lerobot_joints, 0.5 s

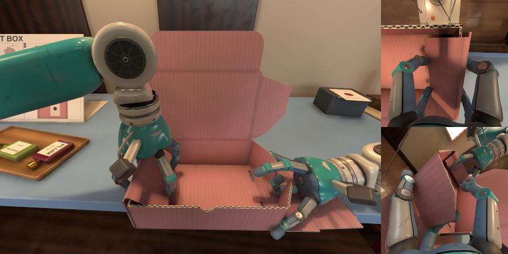R joints 20 43 -44 89 129 -53 -19, 377 -124 867, -1 97 -24, 98 5 19, 126, tips 0 -78 121, 48 0 123, 0 96 109, 18 0 82. L joints 49 25 -57 103 56 -100 30, 383 78 884, 1 -3 -100, -71 71 -3, 80, tips 0 46 123, 46 0 123, 0 -47 123, -47 0 123. Torso joints 510. Base. Head 2 31. Camera 165 2 1127, 85 2 -52, 3 -100 0
{"right_j1.pos": 19.6, "right_j2.pos": 43.1, "right_j3.pos": -43.6, "right_j4.pos": 88.5, "right_j5.pos": 129.0, "right_j6.pos": -53.1, "right_j7.pos": -18.7, "right_grip.pos": 100, "right_thumb_x.pos": 0.0, "right_thumb_y.pos": -78.1, "right_thumb_z.pos": 121.1, "right_index_x.pos": 48.3, "right_index_y.pos": 0.0, "right_index_z.pos": 123.1, "right_middle_x.pos": 0.0, "right_middle_y.pos": 96.0, "right_middle_z.pos": 108.7, "right_ring_x.pos": 17.8, "right_ring_y.pos": 0.0, "right_ring_z.pos": 82.3, "left_j1.pos": 49.4, "left_j2.pos": 24.8, "left_j3.pos": -57.1, "left_j4.pos": 103.0, "left_j5.pos": 55.7, "left_j6.pos": -100.1, "left_j7.pos": 29.6, "left_grip.pos": 63, "left_thumb_x.pos": 0.0, "left_thumb_y.pos": 46.4, "left_thumb_z.pos": 123.5, "left_index_x.pos": 46.4, "left_index_y.pos": 0.0, "left_index_z.pos": 123.2, "left_middle_x.pos": 0.0, "left_middle_y.pos": -46.6, "left_middle_z.pos": 123.2, "left_ring_x.pos": -46.9, "left_ring_y.pos": 0.0, "left_ring_z.pos": 123.1, "t1.pos": 510.4, "forward.pos": 0.0, "left.pos": 0.0, "turn_left.pos": 0.0, "pan.pos": 1.5, "tilt.pos": 31.5}

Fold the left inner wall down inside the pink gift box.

{"right_j1.pos": 18.8, "right_j2.pos": 42.2, "right_j3.pos": -43.4, "right_j4.pos": 87.4, "right_j5.pos": 129.2, "right_j6.pos": -53.5, "right_j7.pos": -20.5, "right_grip.pos": 100, "right_thumb_x.pos": 0.0, "right_thumb_y.pos": -70.3, "right_thumb_z.pos": 124.6, "right_index_x.pos": 48.0, "right_index_y.pos": 0.0, "right_index_z.pos": 123.1, "right_middle_x.pos": 0.0, "right_middle_y.pos": 95.7, "right_middle_z.pos": 108.2, "right_ring_x.pos": 11.0, "right_ring_y.pos": 0.0, "right_ring_z.pos": 90.3, "left_j1.pos": 49.3, "left_j2.pos": 24.6, "left_j3.pos": -57.9, "left_j4.pos": 102.2, "left_j5.pos": 55.0, "left_j6.pos": -100.3, "left_j7.pos": 29.4, "left_grip.pos": 63, "left_thumb_x.pos": 0.0, "left_thumb_y.pos": 46.2, "left_thumb_z.pos": 123.5, "left_index_x.pos": 45.9, "left_index_y.pos": 0.0, "left_index_z.pos": 123.3, "left_middle_x.pos": 0.0, "left_middle_y.pos": -46.3, "left_middle_z.pos": 123.7, "left_ring_x.pos": -47.0, "left_ring_y.pos": 0.0, "left_ring_z.pos": 123.1, "t1.pos": 510.0, "forward.pos": 0.1, "left.pos": 0.0, "turn_left.pos": 0.0, "pan.pos": 1.7, "tilt.pos": 31.4}
